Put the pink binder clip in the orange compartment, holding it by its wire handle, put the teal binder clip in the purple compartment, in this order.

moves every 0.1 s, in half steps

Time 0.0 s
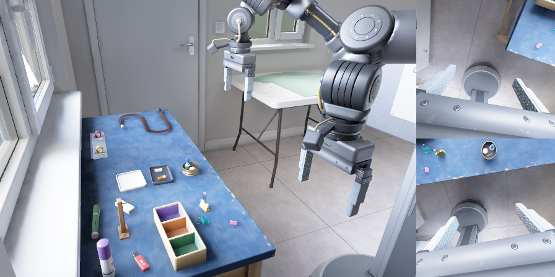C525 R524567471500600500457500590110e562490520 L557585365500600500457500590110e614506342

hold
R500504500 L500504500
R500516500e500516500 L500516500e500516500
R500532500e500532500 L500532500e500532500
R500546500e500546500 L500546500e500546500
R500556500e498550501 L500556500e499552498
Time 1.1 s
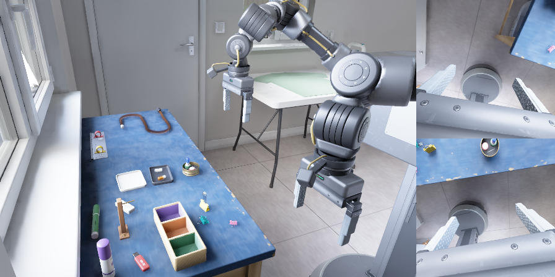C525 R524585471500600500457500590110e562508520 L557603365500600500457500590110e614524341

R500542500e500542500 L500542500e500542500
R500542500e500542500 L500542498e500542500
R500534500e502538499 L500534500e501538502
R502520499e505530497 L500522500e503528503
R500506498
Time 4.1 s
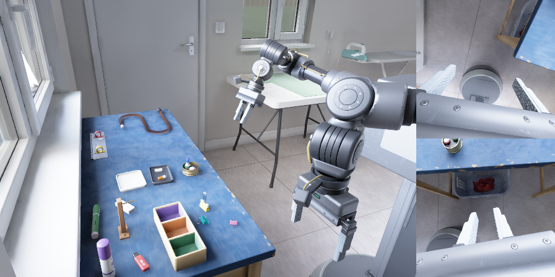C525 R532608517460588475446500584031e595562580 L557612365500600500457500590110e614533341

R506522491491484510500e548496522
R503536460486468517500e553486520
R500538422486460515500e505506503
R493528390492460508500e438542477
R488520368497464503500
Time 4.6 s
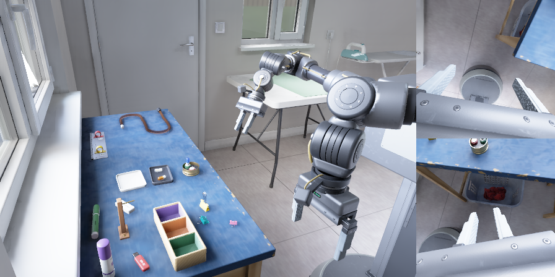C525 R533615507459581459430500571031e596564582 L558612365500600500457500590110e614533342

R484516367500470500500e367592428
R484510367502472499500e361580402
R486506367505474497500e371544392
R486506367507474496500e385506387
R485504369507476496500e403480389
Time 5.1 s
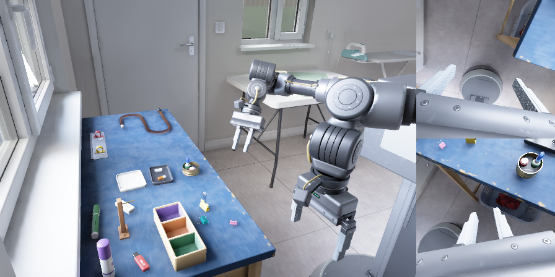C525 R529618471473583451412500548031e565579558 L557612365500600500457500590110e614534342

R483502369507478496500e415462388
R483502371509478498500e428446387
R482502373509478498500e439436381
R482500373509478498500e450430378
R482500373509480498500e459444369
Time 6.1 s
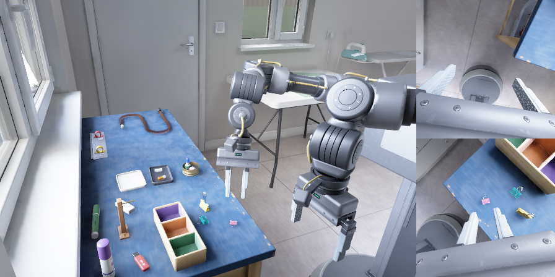C525 R519620407495592461401500513031e542557492 L557612365500600500457500590110e614533342

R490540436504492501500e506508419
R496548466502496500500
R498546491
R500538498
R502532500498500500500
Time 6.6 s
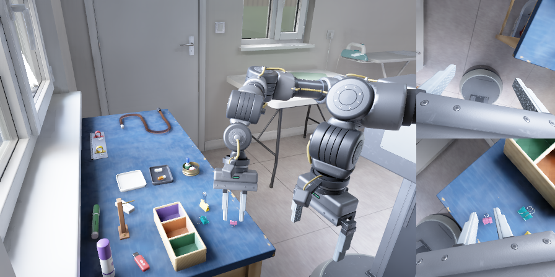C525 R518630398497593463400500509031e543561480 L557612365500600500457500590110e614534342

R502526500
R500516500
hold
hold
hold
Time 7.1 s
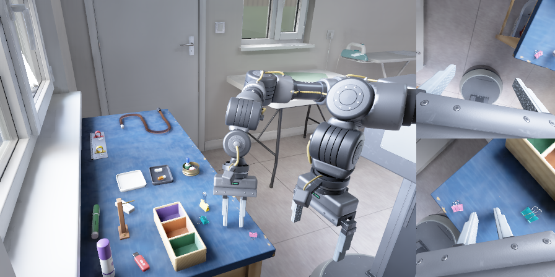C525 R518634398497593463400500509031e542563481 L557612365500600500457500590110e614534342

hold
hold
R500484500
R505468497
R521456480500502500500
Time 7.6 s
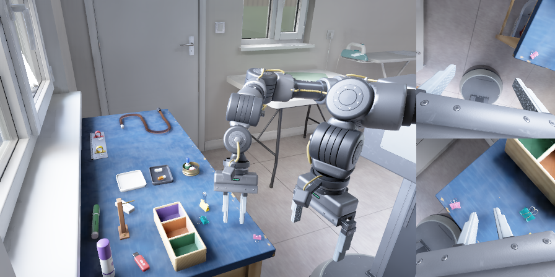C525 R519630397497593462400500509031e543562481 L557612365500600500457500590110e614534342

R540456462500504500500
R556472445500506500500
R561496442502508500500
R548516454
R532522470500504500500
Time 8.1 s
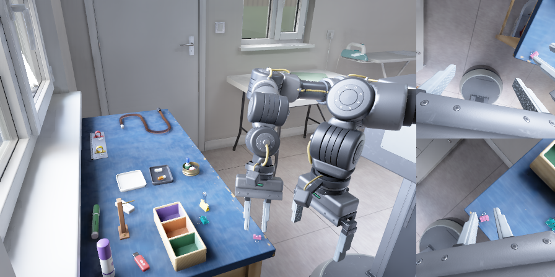C525 R531627385495593463401500514031e545559471 L558612364500600500457500590110e614534342

R513526487e500514490
R505528497e499514498
R500528500e498514500
R500524500e498516501
R500512500e499504504
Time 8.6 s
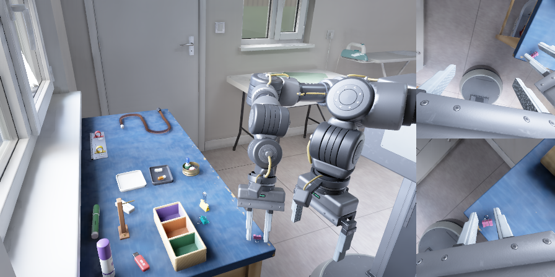C525 R532634384495593463401500515031e545563470 L557612365500600500457500590110e614533341

Re500502502
hold
hold
hold
R500500500500500500477
hold
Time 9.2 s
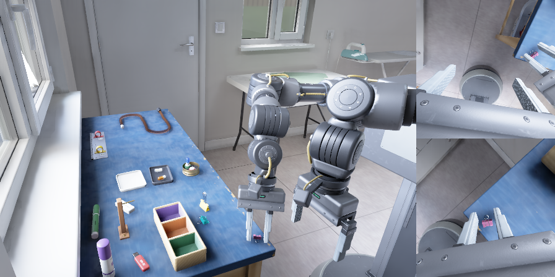C525 R532634385495593463401500515028e545563470 L557612365500600500457500590110e614534342

hold
R500500500
R500500500500500500497
hold
R500492500
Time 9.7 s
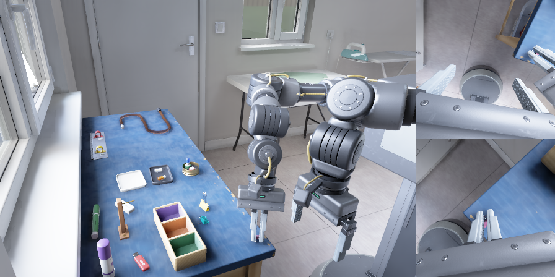C525 R532634385495593463401500515008e545563470 L557612365500600500457500590110e614534342

R500480500
R498456500498506500500
R494432499496516501500
R471428499493530503500
R436442500491540502500
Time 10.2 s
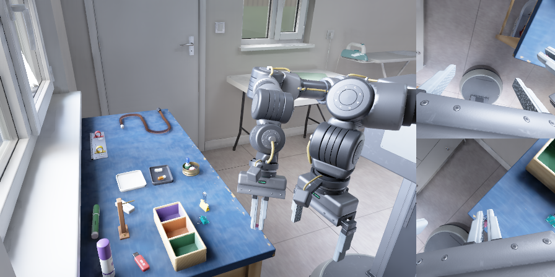C525 R530622384490592461403500525008e545557471 L558612365500600500457500590110e614534342

R409464501491548504500
R399484501491552504500
R401496502490552506500
R403502502490552508500e505504477
R401500504491552510500
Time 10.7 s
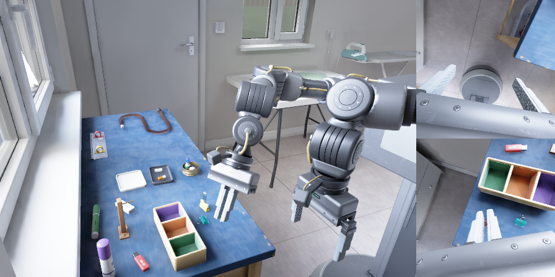C525 R506618385470588463423500563008e546557468 L557612365500600500457500590110e614534342

R396500505491550510500
R401502504494544509500
R409504503494536507500
R432504503496526507500
R454506502499516506500
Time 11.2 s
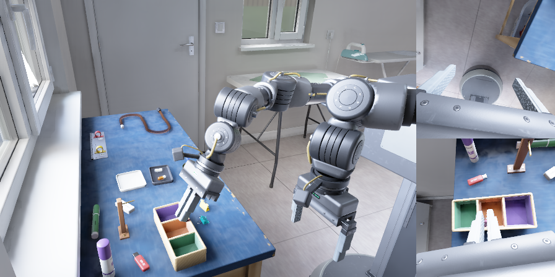C525 R483618386453584472449501586008e551559455 L557612364500600500457500590110e614534342

R475504500499508504500
R490502500
hold
hold
R500500500
R500502500
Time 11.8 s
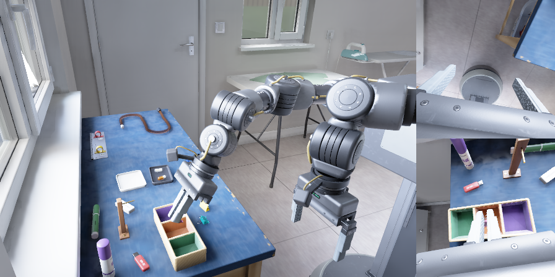C525 R480619386451583473452500588008e552560452 L557612365500600500457500590110e614534342

R500518498
R500534498
R500550498
R500554500
R500544498
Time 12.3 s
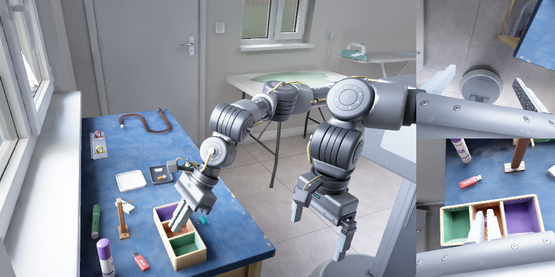C525 R480628386451583473452500588008e551566452 L557612365500600500457500590110e614534342

R500528500500500500507
R500512500
R502504500
hold
hold
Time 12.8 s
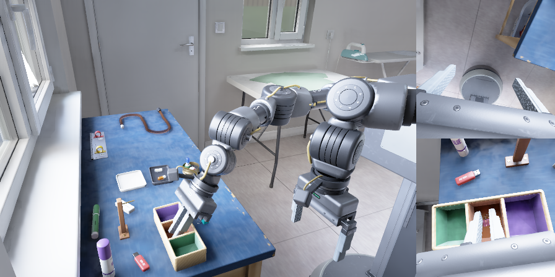C525 R480631386451583473452500588015e551568453 L557612365500600500457500590110e614534342

hold
R500484500
R502466500500500500522
R507440506503502497500
R516430518504504493500
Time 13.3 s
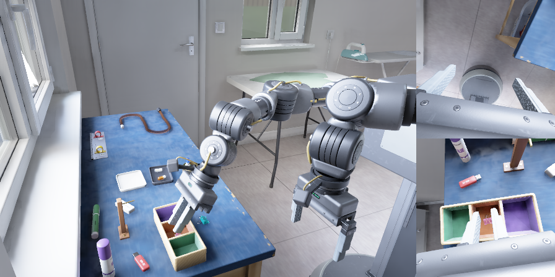C525 R481623386452584474453500588029e552565452 L557612365500600500457500590110e614534342

R539446544507506487500e489446537
R560482569510508482500
R562518576511510478500
R553538564509508479500
R533548536508506485500e491510522
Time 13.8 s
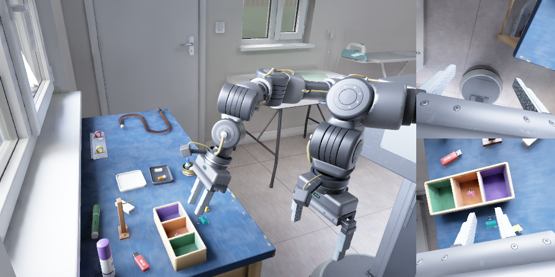C525 R493623401463591483459500591037e547558465 L557612365500600500457500590110e614534342

R515548516504504491500e497512505
R505544503e499516496
R501536502
R500530500
R500522502
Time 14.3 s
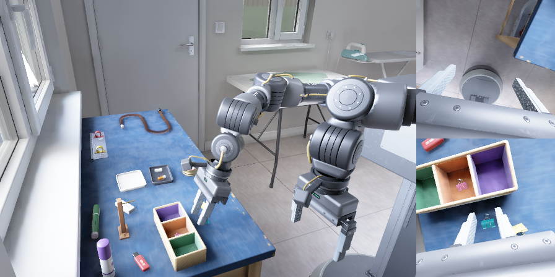C525 R494632402466593485460500592037e546562465 L557612365500600500457500590110e614534342

R500514500
R500504500
hold
hold
R500500500500500500473
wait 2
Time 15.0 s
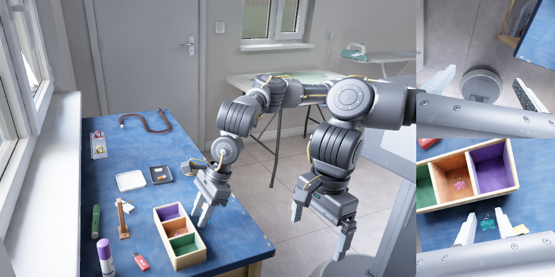C525 R494634402466593485460500592034e546563465 L557612365500600500457500590110e614534342

hold
hold
R500498500500500500497
hold
hold
R502492500
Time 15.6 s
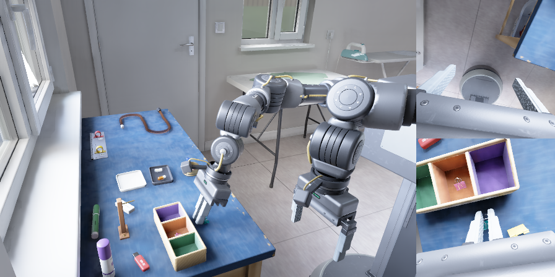C525 R494634402466593485460500592011e546563465 L557612365500600500457500590110e614534342

R502480500
R498456500500500502500
R492434498496500507500
R472426496495500513500
R439440496492500519500
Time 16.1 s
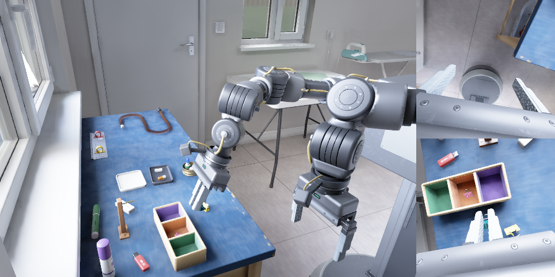C525 R491620401460590482460500592011e547557466 L558612365500600500457500590110e614534342

R419466494492500519500
R415488493494500517500
R434502493495500513500
R456504496
R476504498
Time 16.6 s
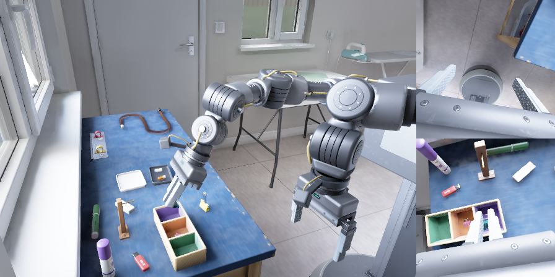C525 R475618400451585478460500592011e548558461 L557612364500600500457500590110e614534342

R490502498500500502500
hold
R500500500500500502500
hold
hold
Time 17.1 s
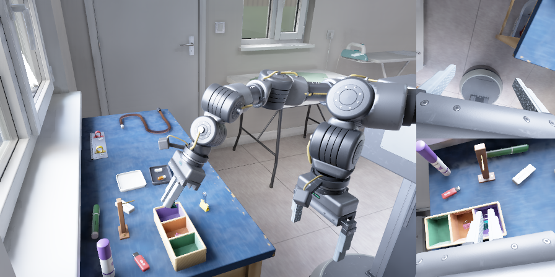C525 R474618400450584478460500591011e548559461 L557612365500600500457500590110e614534342

R500518500
R501536502
R501552502
R500554500
R500546500
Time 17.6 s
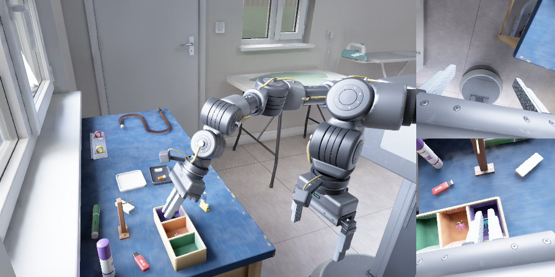C525 R474629400450584478460500592011e547564462 L557612365500600500457500590110e614534342

R500528500500500500507e500508502
Re500500500
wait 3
R500500500
hold
hold
